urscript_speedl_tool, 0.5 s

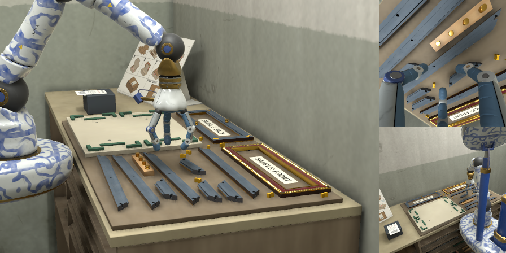R -54 455 1607, -1 100 -3, 76 3 65, 62, tips 0 -42 147, 33 19 147, -33 19 147. Base. Camera 554, 0 25 97, 100 0 0

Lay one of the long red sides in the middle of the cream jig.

speedl(in_tool([-0.045, -0.013, 0.093, -0.02, 0.04, 0.63]), a=5)
rq_move(149)
set_thumb([0.000, 0.016, 0.001])
set_index([0.005, 0.002, 0.000])
set_middle([-0.005, 0.002, 0.000])
set_base([0.000, 0.000, 0.000])
